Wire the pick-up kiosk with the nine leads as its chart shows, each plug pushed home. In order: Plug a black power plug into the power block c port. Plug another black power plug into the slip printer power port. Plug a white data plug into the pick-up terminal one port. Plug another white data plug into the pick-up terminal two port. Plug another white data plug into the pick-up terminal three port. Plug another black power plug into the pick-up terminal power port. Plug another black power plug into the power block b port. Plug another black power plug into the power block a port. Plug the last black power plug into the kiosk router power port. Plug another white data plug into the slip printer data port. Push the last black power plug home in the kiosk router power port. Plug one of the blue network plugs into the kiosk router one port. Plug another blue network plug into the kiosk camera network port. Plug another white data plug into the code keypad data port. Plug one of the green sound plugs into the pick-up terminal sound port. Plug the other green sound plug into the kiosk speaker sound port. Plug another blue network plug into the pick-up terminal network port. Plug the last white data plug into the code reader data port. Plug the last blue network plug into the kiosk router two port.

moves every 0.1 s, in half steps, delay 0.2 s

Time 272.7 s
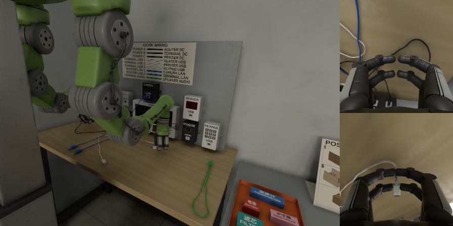C516 R501610454495600500507501400000t518493630i518504630m482514630r482486630e468558386 L370603516502600504405500532003t519510631i518491630m482490630r482509631e371550437

R563498478500590500500i500470472
R561496480500590500500
R561498480498590498500
R562498482498590498500
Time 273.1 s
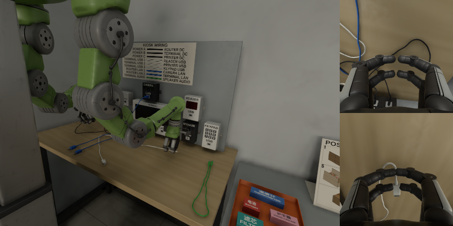C516 R515610450496600503444500417000t518493630i518505631m482514630r482486630e472559387 L370603516502600504405500532003t519510631i518491630m482490630r482509631e371550437

R562498482500590500500
R564498483500592500500
R567496487500590498500
R572496492498590498500
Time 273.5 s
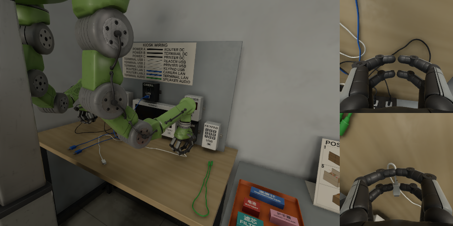C516 R526610447498600504408500462000t518493630i518505631m482514630r482486630e477559389 L370603516502600504405500532003t519510631i518491630m482490630r482509631e371550437

R579496496498590500500
R582496510500582500500
R580496527500566498500
R567498540500540498500
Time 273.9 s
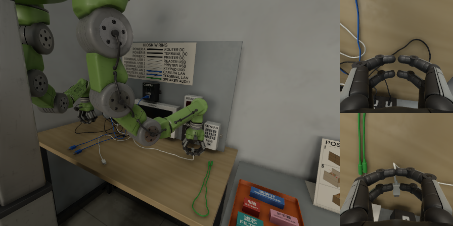C516 R543610446500600503403499526000t518493630i518505631m482514630r482486630e487556394 L370603516502600504405500532003t519510631i518491630m482490630r482509631e371550437

R550498548
R530500542
R516498533
R504498518
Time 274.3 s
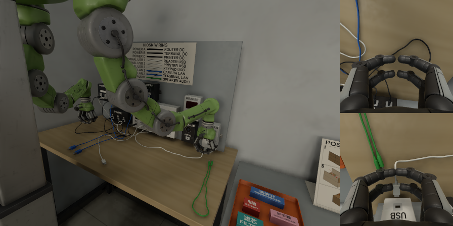C516 R557610455501600502413499549000t518493630i518505631m482514630r482486630e498549403 L370603516502600504405500532003t519510631i518491630m482490630r482509631e371550437

hold
hold
R500498498
hold
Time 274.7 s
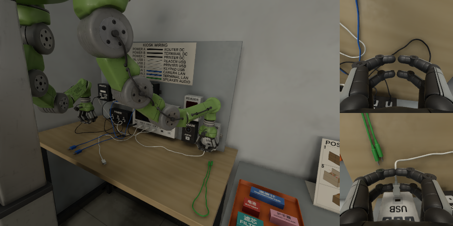C516 R557610458501600503412500548000t518493630i518505631m482514630r482486630e499547405 L370603516502600504405500532003t519510631i518491630m482490630r482509631e371550437

R500498500
R501498506
R500496510
R502496510
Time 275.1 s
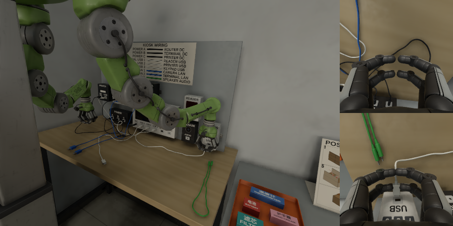C516 R558610458501600503412500548000t518493630i518505631m482514630r482486630e499547405 L370603516502600504405500532003t519510631i518491630m482490630r482509631e371550437

R502498508
R504498507
R504498507
R504498507
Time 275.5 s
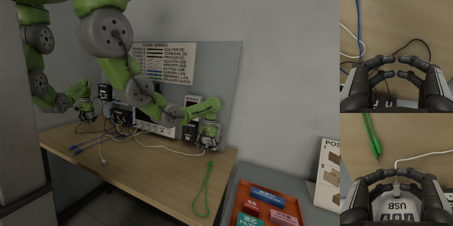C516 R558610461501600503412500548000t518493630i518505631m482514630r482486630e500545407 L370603516502600504405500532003t519510631i518491630m482490630r482509631e371550437

R504496507
R504496509
R507496511
R507496513
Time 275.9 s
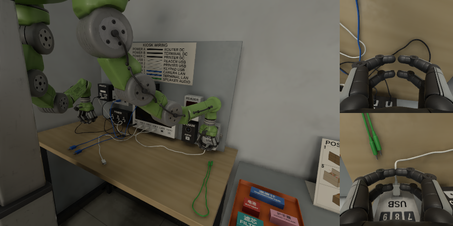C516 R559610462501600503412500548000t518493630i518505631m482514630r482486630e501544408 L370603516502600504405500532003t519510631i518491630m482490630r482509631e371550437

R509494514
R510492516
R509492514
R507492513
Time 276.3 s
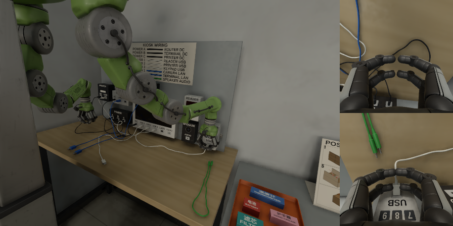C516 R560610463501600502412500548000t518493630i518505631m482514630r482486630e503542410 L370603516502600504405500532003t519510631i518491630m482490630r482509631e371550437

hold
hold
hold
R503496505
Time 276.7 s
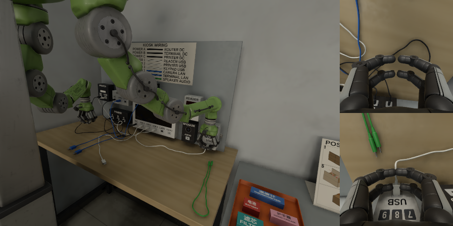C516 R560610463501600503413500548000t518493630i518505631m482514630r482486630e503542410 L370603515502600504405500532003t519510631i518491630m482490630r482509631e371550437

R502496502t500513489i500479481m500476483r500524483
R500498500t500499497i500498494m500492495r500508495
Rt500488500i500513499m500505500r500496500
Rt501487501i500516500m500507500r500494500
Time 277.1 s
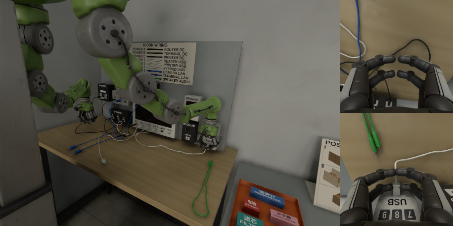C516 R560610463501600503412500548000t518492629i518505630m482514630r482486630e502543409 L370603516502600504405500532003t519510631i518491630m482490630r482509631e371550437

Rt501487502i500517501m500508501r500493501
Rt500495501i500508501m500505501
R497496497t500499500i500502500m500501500r500499500
R497486495t500502500
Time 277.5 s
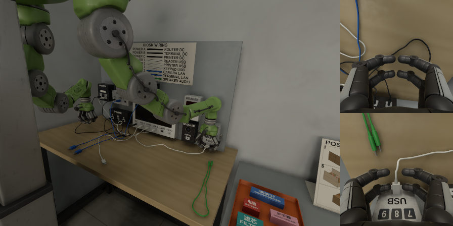C516 R560610464501600503412500548027t519478630i518521630m482521630r482479631e502543409 L370603516502600504405500532003t519510631i518491630m482490630r482509631e371550437

R493476489m500499500
R489472480
R482476467
R477482446
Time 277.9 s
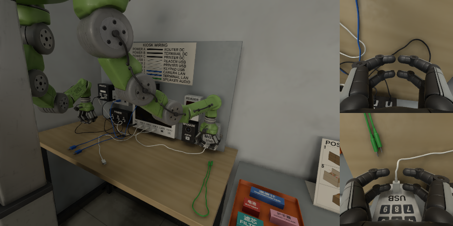C516 R559606462502600503412500548024t519480630i518521630m482520630r482480630e501544407 L370603516502600504405500532003t519510631i518491630m482490630r482509631e371550437

R471490427497500503500t500502500i500498500m500497500r500503500
R475496407493500504500t500501499i500497499m500497499r500503499
R479500392487500507500t500508496i500487494m500486494r500514494
R483502381484500510500t500503500i500497500m500498500r500503500
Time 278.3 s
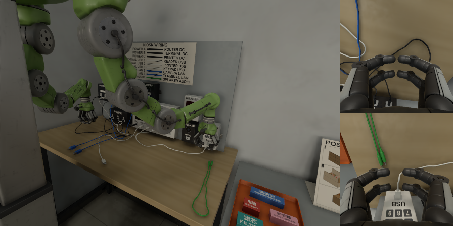C516 R554603447501600501412500548022t519481630i518519630m482518630r482482630e494551398 L370603516502600504405500532003t519510631i518491630m482490630r482509631e371550437

R484504374482500510500t500505498i500492497m500491496r500509496
R477506374480500511500t500498502i500504503m500505503r500496503
R472504375478500511500
R464504377478500511500i500504503m500505503
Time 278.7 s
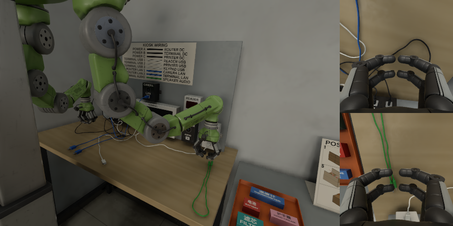C516 R549604422495599491412500548009t519486628i518512628m482511627r482489627e488554388 L370603516502600504405500532003t519510631i518491630m482490630r482509631e371550437

R458504378480500511500e458484458 Le500502502
R455506385484500510500
R457508393487500507500
R463518410491500504500
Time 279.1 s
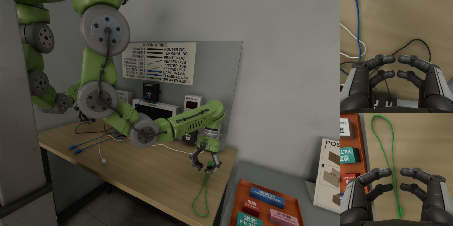C516 R541604397488597479412500548016t519484630i518516630m482516630r482485630e479552378 L370603516502600504405500532003t519510631i518491630m482490630r482509631e371550437

R472522432
R484530458
R494530481
R499518494
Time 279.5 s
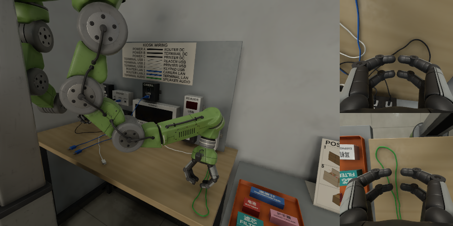C516 R535609383486596475412500548016t519484630i518516630m482516630r482485630e471555373 L370603516502600504405500532003t519510631i518491630m482490630r482509631e371550437

R498506498
hold
hold
hold
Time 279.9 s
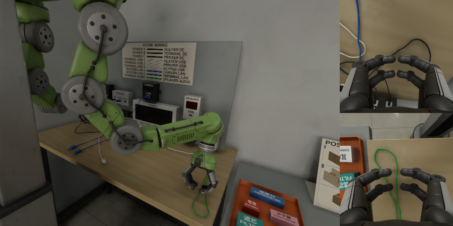C516 R535611382486596475412500548016t519484630i518516630m482516630r482485630e471556373 L370603516502600504405500532003t519510631i518491630m482490630r482509631e371550437

hold
R502512498
R502524498
R502532498
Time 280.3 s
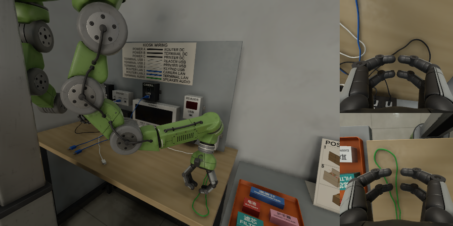C516 R535613382486596475412500548016t519484630i518516630m482516630r482485630e471556373 L370603516502600504405500532003t519510631i518491630m482490630r482509631e371550437

R502534498
R500530498
R498524498t500503500i500497500m500498500r500502500
Rt500506500i500495500m500495500r500505500
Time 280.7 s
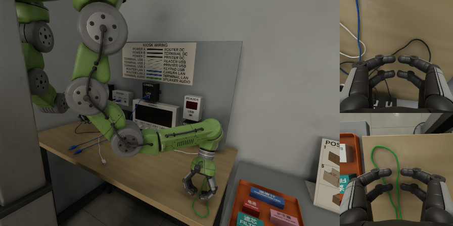C516 R535620382486596474412500548016t519484630i518516630m482516630r482485630e471558373 L370603516502600504405500532003t519510631i518491630m482490630r482509631e371550437

hold
Rt500504500i500495500m500496501r500504501
Rt500503500i500495500m500496500r500504500
Rt500503500i500495500m500496500r500504500
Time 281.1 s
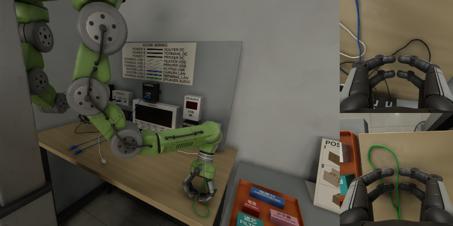C516 R535620382487596475412500548005t519490630i518511631m482511630r482489630e471559373 L370603516502600504405500532003t519510631i518491630m482490630r482509631e371550437

Rt500503500i500495500m500496500r500505500
Rt500503501i500495500m500496501
Rt500504500i500495500m500496501r500504501
R498504498t500504500i500494499m500495500r500505500
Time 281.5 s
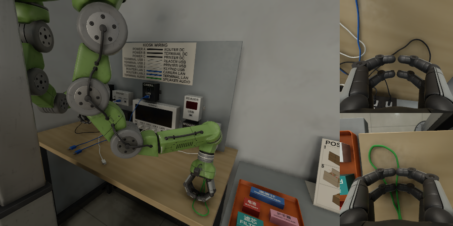C516 R536620382487596475412500548000t519493631i518506631m482507630r482492630e471559373 L370603516502600504405500532003t519510631i518491630m482490630r482509631e371550437

Rt500505499i500494499m500495500
Rt500506499m500499499r500501499
R497506497t500504498i500497498m500498499r500502499
Rt500507494i500488492m500490494r500511494
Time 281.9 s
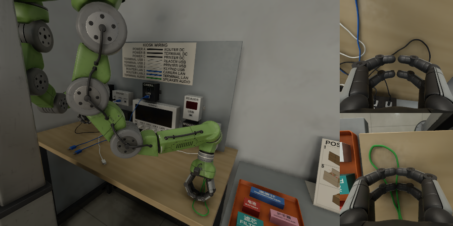C516 R536620382487596475412501548000t519494633i518506633m482507632r482492632e471559373 L369603516502600504405500532003t519510631i518491630m482490630r482509631e371550437

R496504499t500514488i500477482m500479486r500521486
R491498506t499520482i500469471m500471475r500530475
R482492519498502502500t499521481i500467469m500469472r500532472
R471488542500510502500i500468469
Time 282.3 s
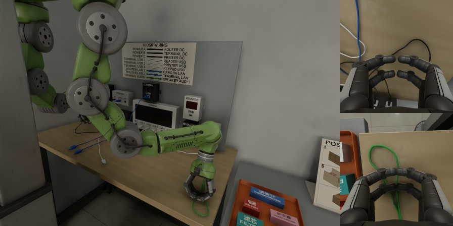C516 R535620383486596475412500548000t518496631i518505632m482506631r482493631e471559373 L370603516502600504405500532003t519510631i518491630m482490630r482509631e371550437

R461488564500518500500t501521482i500468470
R454490576500526500500m500469471r500531471
R451494581500530502500
R446496580502536502500
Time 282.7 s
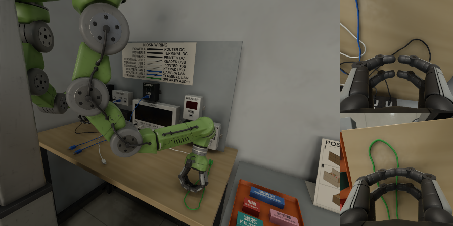C516 R528618395484596476419501558000t519496631i518505631m482506631r482493631e469558375 L370603516502600504405500532003t519510631i518491630m482490630r482509631e371550437

R442498577502538502500t499521482
R437496574502540502500
R433498573500542502500
R430498571500544502500
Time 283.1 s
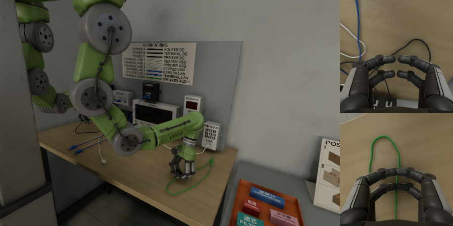C516 R516618412478596481437501577000t518496631i518505631m482506631r482494631e468560376 L370603516502600504405500532003t519510631i518491630m482490630r482509631e371550437

R428498570502544502500
R426498564502542502500t501521482
R423500559502542502500
R422500555502540502500
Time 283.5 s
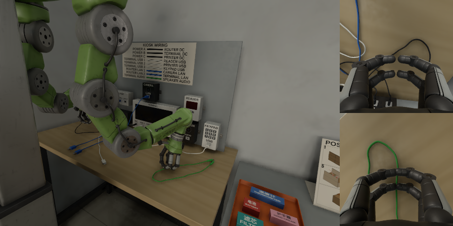C516 R501617426473596489463501593000t518496631i518505631m482506631r482494631e465562377 L370603516502600504405500532003t519510631i518491630m482490630r482509631e371550437

R419502551502536502500
R419502549502532502500t499521482
R419502549502528502500
R420504545502518502500
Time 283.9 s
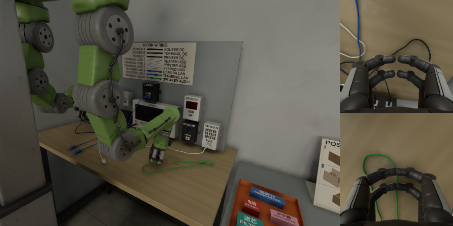C516 R484618438472596496488501599000t519496631i518505631m482506631r482494631e462565375 L370603516502600504405500532003t519510631i518491630m482490630r482509631e371550437

R425508540502510502500
R442510525
R464508514m500469471
R483504506t501514488i500477480m500477480r500523480
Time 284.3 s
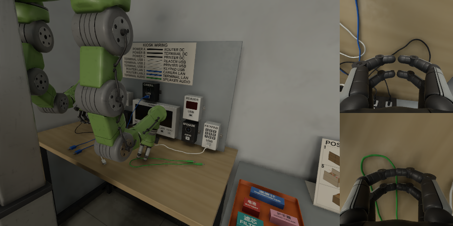C516 R469620447472596498497501600000t518496631i518505631m482506631r482494631e461566375 L370603516502600504405500532003t519510631i518491630m482490630r482509631e371550437

Rt501500496i500495493m500494493r500506493
R498502498t500490500i500510499m500508499r500492499
Rt500489501i500511500m500510500r500490500
Rm500511501r500489501
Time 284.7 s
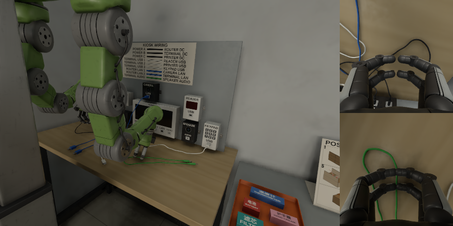C516 R467620448471596499497500600000t519493629i518506629m482507630r482493629e461566375 L370603516502600504405500532003t519510631i518491630m482490630r482509631e371550437

Ri500506501m500507501r500494501
Rt500499500m500504501r500496501
Rm500503501
hold
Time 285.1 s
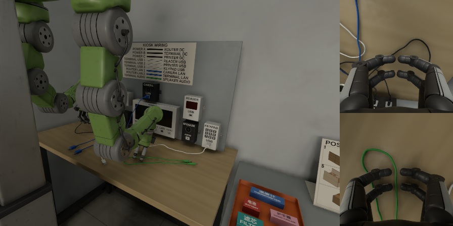C516 R467620448471596499497500600016t518484631i518516631m482517630r482483630e460566375 L370603516502600504405500532003t519510631i518491630m482490630r482509631e371550437

Rm500502501
Rm500501501
hold
Rr500499501
hold
R500490498m500500501
R500480498501500496500t500498500i500502500m500503501r500497501
R500476498500500484500m500502500r500498500
R499480496500500473500t500498500i500502500m500501500r500499500
R500486498501500479500
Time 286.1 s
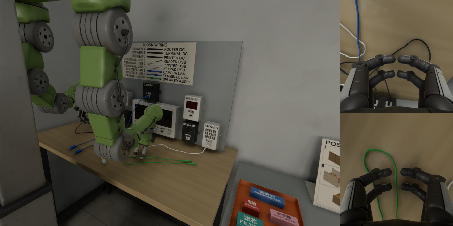C516 R467618448474596500497500600018t518483631i518517631m482518631r482482631e460566374 L370603516502600504405500532003t519510631i518491630m482490630r482509631e371550437

hold
hold
hold
hold
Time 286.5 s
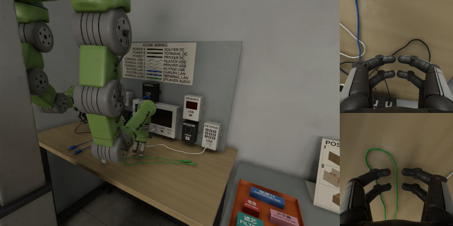C516 R467616448485599500497500600020t518482631i518518631m482519631r482481631e459566373 L369603516502600504405500532003t519510631i518491630m482490630r482509631e371550437

R500492498500500484500
R498484498501500469500
R497482497502500471500
R500486498501500479500
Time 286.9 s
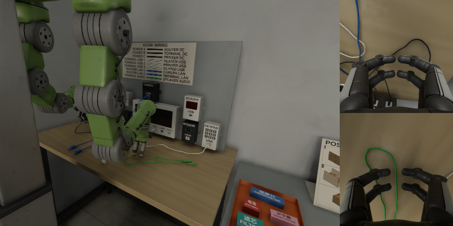C516 R467615448493600500497500600020t518482631i518518631m482519631r482481631e459565372 L370603516502600504405500532003t519510631i518491630m482490630r482509631e371550437

hold
R500498498
hold
hold
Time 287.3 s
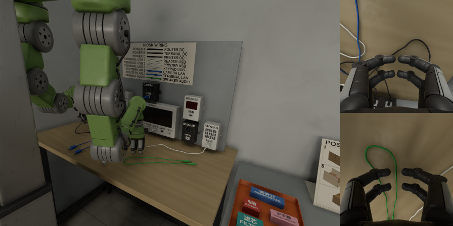C516 R468613448505600501497499600020t518482631i518518631m482519631r482481631e459565372 L369603516502600504405500532003t519510631i518491630m482490630r482509631e371550437

R514498497m500499500r500501500
R530496495500502500500
R558494495500504500500
R583490493500506500500
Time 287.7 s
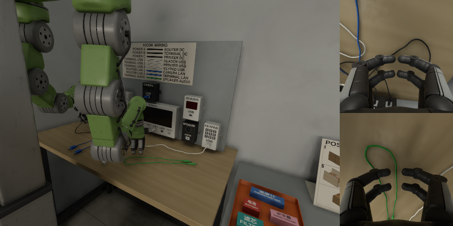C516 R469612448505600501497500600021t518482631i518518631m482518631r482481631e459565372 L370603516502600504405500532003t519510631i518491630m482490630r482509631e371550437

R605488492500508500500
R617488492500508498500
R623486492500508498500
R623486492500508498500
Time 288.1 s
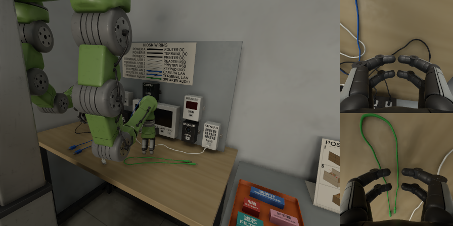C516 R488611446504600500502500600021t518482631i518518631m482518631r482482631e461565376 L370603516502600504405500532003t519510631i518491630m482490630r482509631e371550437

R615488492500508498500
R601492491500506498500
R585502493
R569512495
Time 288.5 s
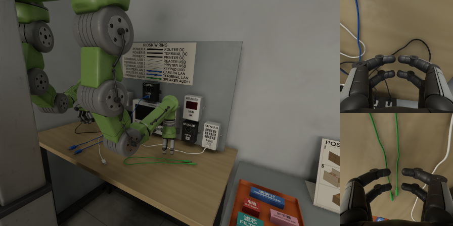C516 R512608445504600500508500600021t518482631i518518631m482518631r482482631e469563383 L370603516502600504405500532003t519510631i518491630m482490630r482509631e371550437

R540520495
R516522498
R502516498
R500504498
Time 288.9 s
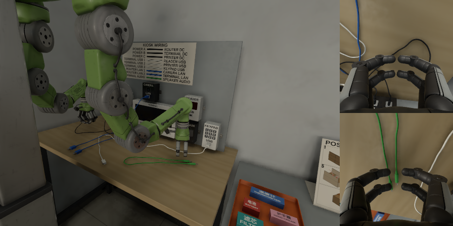C516 R524612444504600499508500600021t518482631i518518631m482518631r482482631e473562386 L370603516502600504405500532003t519510631i518491630m482490630r482509631e371550437

hold
hold
hold
hold
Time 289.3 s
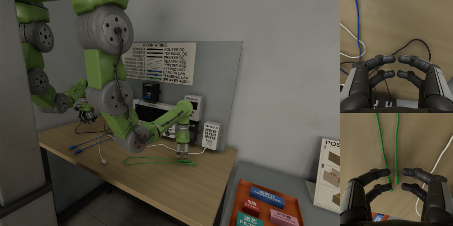C516 R524613444505600500508500600021t518482631i518518631m482518631r482482631e472562386 L370603516502600504405500532003t519510631i518491630m482490630r482509631e371550437

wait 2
R500512500
R500524500
R500532500
R500532500
R500530498
